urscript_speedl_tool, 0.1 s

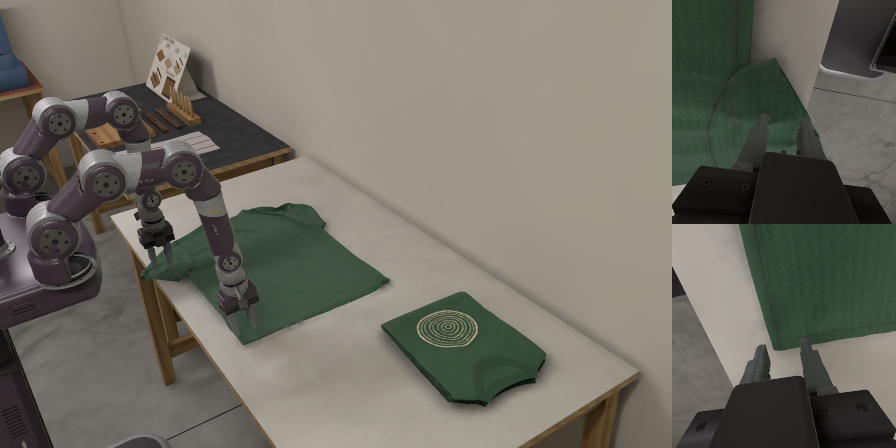R -306 1089 1379, 5 100 3, 84 -6 53, 39. L -600 1089 1714, -1 100 0, -84 -1 -54, 36. Base. Camera 1137, -3 50 87, 100 6 0

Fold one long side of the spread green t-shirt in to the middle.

speedl(in_tool([-0.003, -0.009, 0.049, 0.00, 0.00, 0.00]), a=5) # right
rq_move(150) # right
speedl(in_tool([-0.010, -0.006, 0.048, 0.00, 0.00, 0.00]), a=5) # left
rq_move(157) # left
set_base([0.000, 0.000, 0.00])
